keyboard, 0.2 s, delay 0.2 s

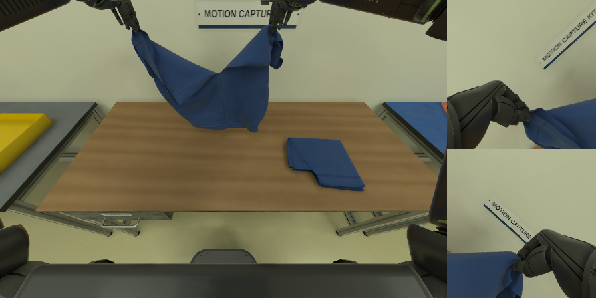R 152 128 581, 0 90 43, 0 -43 90, 0, tips 13 33 105, 17 45 106, 3 42 106, -10 38 102, -23 40 91. L -273 127 582, 0 91 42, 0 42 -91, 0, tips 13 -33 106, 18 -44 106, 4 -44 106, -10 -38 102, -24 -40 92. Base. Head 0 52. Camera 1440, 0 79 62, 100 0 0

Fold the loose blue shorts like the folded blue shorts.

-
